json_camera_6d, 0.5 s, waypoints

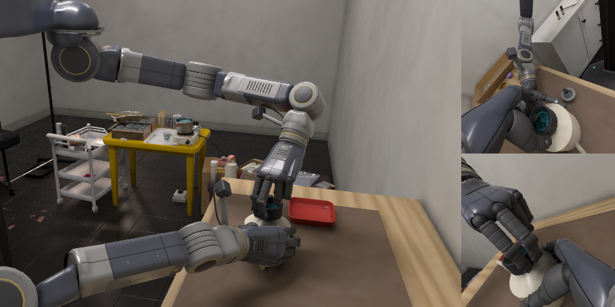R 78 168 873, 9 8 99, 99 9 -10, 94, tips 15 -7 124, 21 103 125, 4 101 126, -13 99 122, -28 96 107. L 81 110 856, -5 93 36, 53 -28 80, 56, tips 14 -10 125, 24 -81 126, 6 -81 125, -10 -41 65, -21 -40 59. Base. Camera 1388, 5 -93 -36
{"right": {"position": [0.078, 0.168, 0.873], "rotation": [0.093, -0.993, 0.067, 0.992, 0.086, -0.095], "gripper": 0.094, "thumb": [0.015, -0.007, 0.124], "index": [0.021, 0.103, 0.125], "middle": [0.004, 0.101, 0.126], "ring": [-0.013, 0.099, 0.122], "little": [-0.028, 0.096, 0.107]}, "left": {"position": [0.081, 0.110, 0.856], "rotation": [-0.844, -0.229, 0.485, 0.534, -0.278, 0.798], "gripper": 0.056, "thumb": [0.014, -0.010, 0.125], "index": [0.024, -0.081, 0.126], "middle": [0.006, -0.081, 0.125], "ring": [-0.010, -0.041, 0.065], "little": [-0.021, -0.040, 0.059]}, "base": [0.000, 0.000, 0.000]}

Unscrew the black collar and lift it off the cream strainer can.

{"right": {"position": [0.078, 0.168, 0.874], "rotation": [0.094, -0.993, 0.066, 0.992, 0.088, -0.095], "gripper": 0.078, "thumb": [0.016, 0.039, 0.124], "index": [0.020, 0.076, 0.129], "middle": [0.005, 0.083, 0.126], "ring": [-0.013, 0.094, 0.123], "little": [-0.028, 0.096, 0.107]}, "left": {"position": [0.080, 0.110, 0.857], "rotation": [-0.932, 0.089, -0.352, -0.360, -0.352, 0.864], "gripper": 0.034, "thumb": [0.019, -0.058, 0.110], "index": [0.021, -0.056, 0.120], "middle": [0.006, -0.056, 0.118], "ring": [-0.010, -0.040, 0.060], "little": [-0.021, -0.040, 0.054]}, "base": [0.000, 0.000, 0.000]}
